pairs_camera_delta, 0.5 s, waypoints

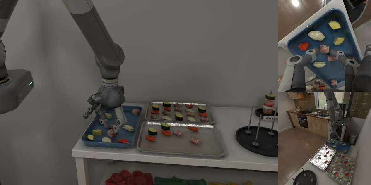R -110 134 921, -3 93 37, -74 -27 62, 32, tips 0 -29 176, 30 124 157, 0 27 178, -30 123 158. Base. Camera 491, -1 -94 -35

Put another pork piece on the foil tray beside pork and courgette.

position x=+1 y=+15 z=+6 rotation rx=+0.0 ry=+0.1 rz=-0.1 grip=+7 thumb thumb_x=+0 thumb_y=-3 thumb_z=+0 index index_x=+0 index_y=-1 index_z=+1 middle middle_x=+0 middle_y=+4 middle_z=+0 ring ring_x=+0 ring_y=+2 ring_z=-2 | base forward=+0 left=+0 turn_left=+0.0
